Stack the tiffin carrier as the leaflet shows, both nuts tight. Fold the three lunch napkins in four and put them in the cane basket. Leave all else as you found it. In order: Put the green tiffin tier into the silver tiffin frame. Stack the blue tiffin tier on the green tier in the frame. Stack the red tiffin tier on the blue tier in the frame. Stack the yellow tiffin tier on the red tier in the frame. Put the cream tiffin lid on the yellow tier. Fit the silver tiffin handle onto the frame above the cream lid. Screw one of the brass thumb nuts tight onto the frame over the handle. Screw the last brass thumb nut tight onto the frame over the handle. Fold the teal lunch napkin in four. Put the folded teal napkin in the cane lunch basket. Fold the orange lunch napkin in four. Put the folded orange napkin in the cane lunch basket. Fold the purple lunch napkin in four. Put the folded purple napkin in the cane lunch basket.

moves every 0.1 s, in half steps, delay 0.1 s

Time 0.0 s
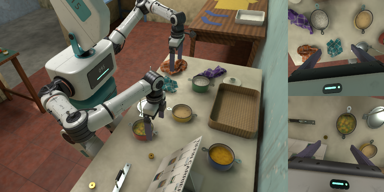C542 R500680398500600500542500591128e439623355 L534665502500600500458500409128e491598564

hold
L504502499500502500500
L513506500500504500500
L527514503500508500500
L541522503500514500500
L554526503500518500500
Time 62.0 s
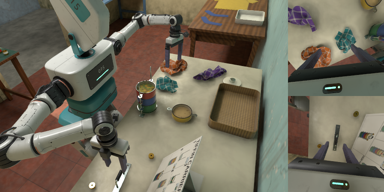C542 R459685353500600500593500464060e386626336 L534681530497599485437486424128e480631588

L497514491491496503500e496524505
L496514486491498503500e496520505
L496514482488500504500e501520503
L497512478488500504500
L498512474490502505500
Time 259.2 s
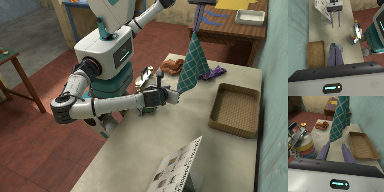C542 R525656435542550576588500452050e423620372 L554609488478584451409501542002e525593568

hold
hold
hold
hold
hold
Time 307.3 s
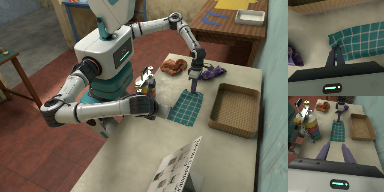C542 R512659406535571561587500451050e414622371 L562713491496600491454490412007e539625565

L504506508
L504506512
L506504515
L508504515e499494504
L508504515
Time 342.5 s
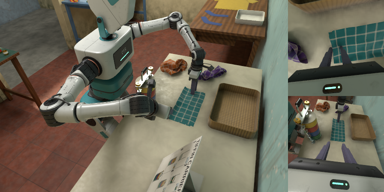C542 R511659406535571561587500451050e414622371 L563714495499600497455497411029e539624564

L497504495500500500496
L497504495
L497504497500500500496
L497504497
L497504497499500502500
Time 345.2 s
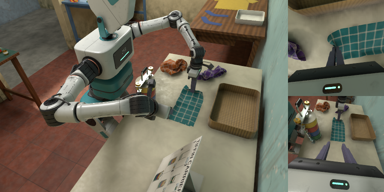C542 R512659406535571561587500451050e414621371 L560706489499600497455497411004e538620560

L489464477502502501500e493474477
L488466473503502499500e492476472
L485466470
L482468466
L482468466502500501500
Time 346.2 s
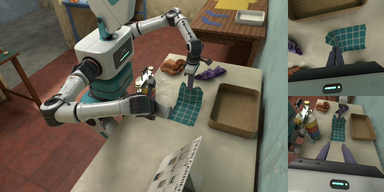C542 R512659406535571561587500451050e414622371 L551688472500600500454500411004e534611544

L491488482500502500500
L496494492
L499498497
Le497492497
hold
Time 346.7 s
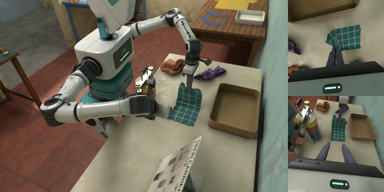C542 R512659406535571561587500451050e414622371 L550685469500600500454500411004e533610542

hold
hold
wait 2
L497502495
L494506487
L490510480
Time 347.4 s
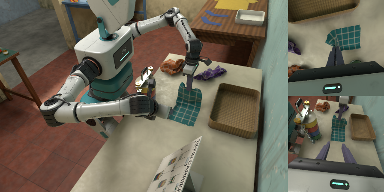C542 R512659406535571561587500451050e414622371 L549686468500600500454500411004e533610541

L488512473
L485514470
L484518467
L484522467
L485522470
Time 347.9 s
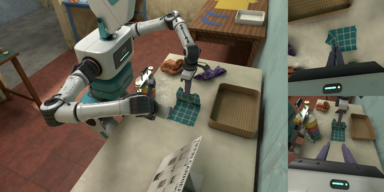C542 R512659406535571561587500451050e414622371 L545690460500600500454500411004e531613533

L485524470
L485526470
L486526472
L486526472e489510469
L486528472
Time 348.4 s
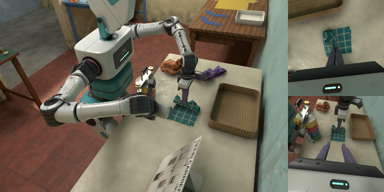C542 R512659406535571561587500451050e414621371 L541697452500600500454500411004e529618524

L487530475
L489532477
L489530475
L489530477
L489528482500502500500
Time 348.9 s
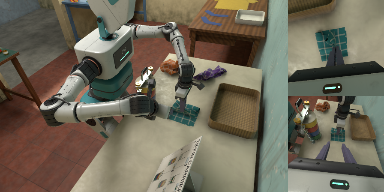C542 R512659406535571561587500451050e414621371 L538705445500600500454500411004e526624517

L494520487
L497514491
L499506496
hold
hold
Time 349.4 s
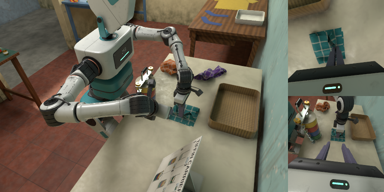C542 R512659406535571561587500451050e414621371 L537710442500600500453500412004e525626515

L497500495500500500511
L493500489500500500523
L492500487
L494500487500500500535
L492500487
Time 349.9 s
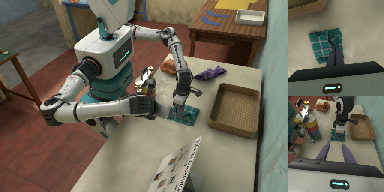C542 R512659406535571561587500451050e414621371 L535710440500600500453500412020e524627512

L492500485500500500519
L494500485
L494500487
hold
hold
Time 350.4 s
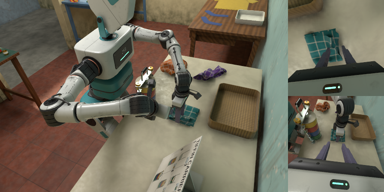C542 R512659406535571561587500451050e414621371 L533710436500600500453500412050e521628509

hold
L500490500
L502478501501500498497
L504466508e501474509
L508458513500500500500e506470515
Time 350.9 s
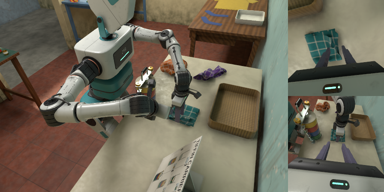C542 R512659406535571561587500451050e414622371 L534705437501600500453501412050e521625510

L514458521e511472523
L516464527499500502497e516474528
L518472534
L521478539
L524484542
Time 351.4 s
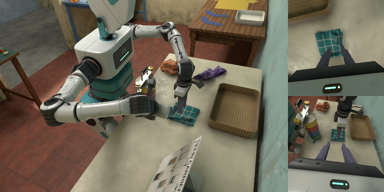C542 R512659406535571561587500451050e414621371 L538696444500600500453500412045e526618519

L525490544502500501497
L525496544
L525502544
L524506542e515492539
L522510541500500500497e513492536
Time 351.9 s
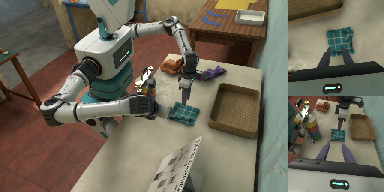C542 R512659406535571561587500451050e414621371 L545695456500600500453500412042e531616530

L518514535
L515518530
L510516520
L507510511500502500500
L504506506
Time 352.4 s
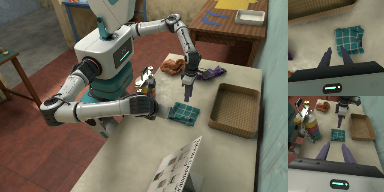C542 R512659406535571561587500451050e414621371 L549699464500600500453500412039e534617537

hold
hold
hold
L499504497
L497510495
L497520495
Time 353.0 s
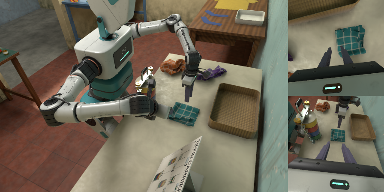C542 R512659406535571561587500451050e414621371 L549700464500600500452500412039e534618536

L498528493497500501500
L497534491497502501500
L497536491497502501500
L496534492
L497528495
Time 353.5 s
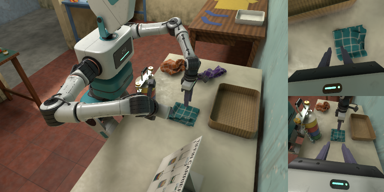C542 R512659406535571561587500451050e414621371 L548708462499600498451498413039e535623535

L497520497
L499516497e498502499
L500512500e499500497
L500508500e500502500
L500506500e500502500
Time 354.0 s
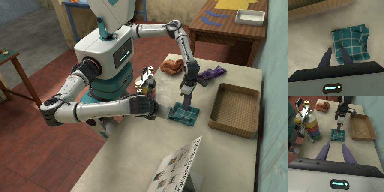C542 R512659406535571561587500451050e414621371 L548713461499600498451498413039e535625534

L500504500
L500504500
L500504500500502500495
hold
L499504497500500500491
L497504495
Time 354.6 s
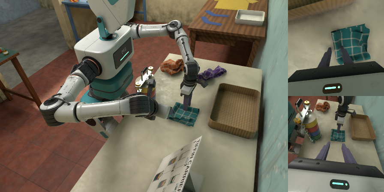C542 R511659406535571561587500451050e414621371 L548714461499600498451498413039e535625533

L497504495500500500487
L499504497
L499504497500500500496
L497504497
L497504497500500500495
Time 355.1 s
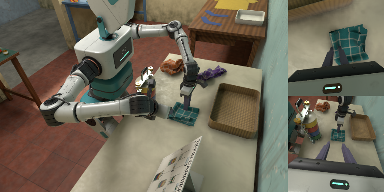C542 R511659406535571561587500451050e414621371 L547714460499600497451497413022e535625533

L497504495
L497504495499500502495
L496504494
L495504496500500500493
L496504494500500500493
